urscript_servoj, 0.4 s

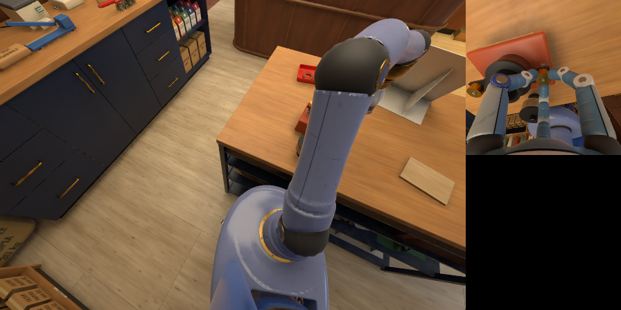R joints -12 34 -55 90 29 72 109, 493 -210 130, 0 0 -100, -92 -40 0, 18, tips 0 -18 145, 16 8 145, -13 9 145. Torso joints 462. Base. Head 8 62. Camera 4 160 628, 47 6 -88, 14 -99 0
servoj([-0.2069, 0.5881, -0.9618, 1.5629, 0.5048, 1.2553, 1.8982])
rq_move(223)
set_thumb([0.000, -0.018, 0.145])
set_index([0.016, 0.008, 0.145])
set_middle([-0.013, 0.009, 0.145])
set_torso([0.462])
set_base([0.000, 0.000, 0.0000])
set_head([0.1380, 1.0806])

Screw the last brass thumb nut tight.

servoj([-0.2522, 0.6246, -1.0463, 1.5639, 0.5630, 1.2784, 2.2537])
rq_move(249)
set_thumb([0.000, 0.002, 0.135])
set_index([-0.008, -0.003, 0.130])
set_middle([0.007, -0.008, 0.130])
set_head([0.1353, 1.0799])
